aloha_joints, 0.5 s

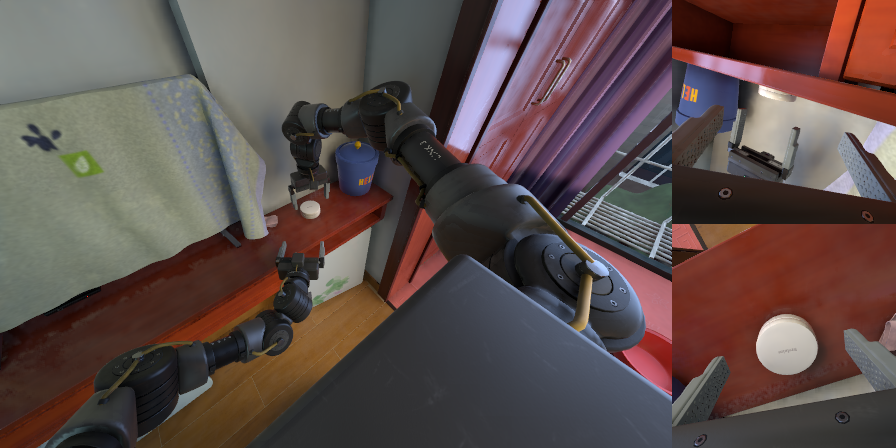R joints 96 29 -116 61 -70 14 133, 646 -357 81, 4 -1 -100, 16 99 0, 110. L joints 52 -10 -116 72 45 -44 57, 525 -240 34, 77 -61 -18, 62 79 0, 110. Torso joints 681. Camera 113 -50 612, 53 -42 -73, -62 -79 0
[0.907, -0.180, -2.022, 1.263, 0.786, -0.765, 0.999, 1.00, 1.680, 0.507, -2.032, 1.071, -1.225, 0.248, 2.329, 1.00, 0.681]

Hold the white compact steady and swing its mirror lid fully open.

[0.907, -0.180, -2.022, 1.265, 0.786, -0.767, 0.998, 1.00, 1.614, 0.406, -2.088, 0.827, -1.199, 0.349, 2.217, 0.82, 0.681]
